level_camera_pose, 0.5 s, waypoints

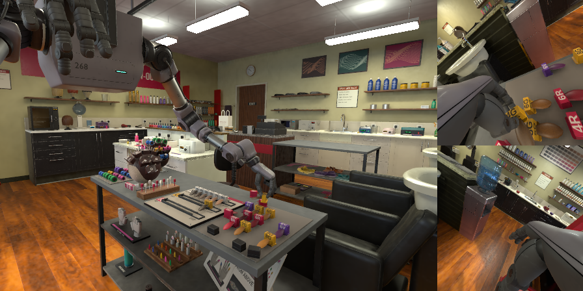R -184 -73 316, 13 99 4, 74 -7 -67, 96, tips 15 -12 123, 26 105 124, 5 106 125, -16 106 122, -40 102 103. L 208 339 995, 0 100 0, -93 0 38, 11, tips 15 -33 124, 21 -59 125, 5 -59 125, -12 -43 56, -28 -41 51. Base. Camera 431, 0 13 99, 100 -1 0
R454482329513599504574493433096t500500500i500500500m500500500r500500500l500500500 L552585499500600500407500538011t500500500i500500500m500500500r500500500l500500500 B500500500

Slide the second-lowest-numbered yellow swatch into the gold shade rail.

L526583500492599491402491483000t503481493i499511496m500508496l500501500
